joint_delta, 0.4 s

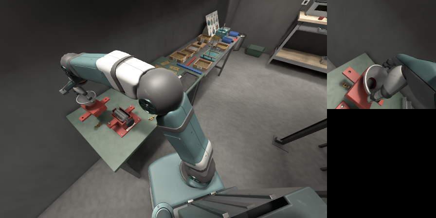R joints -44 23 80 41 -1, 505 451 229, 0 -2 -100, 71 71 -1, 85, tips 15 -2 125, 21 98 126, 4 98 125. Torso joints 504. Base. Camera 13 155 648, 59 -16 -79, -25 -97 0

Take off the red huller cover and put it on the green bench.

R466649357490502485t503558490i499461499m500478498 B500500500
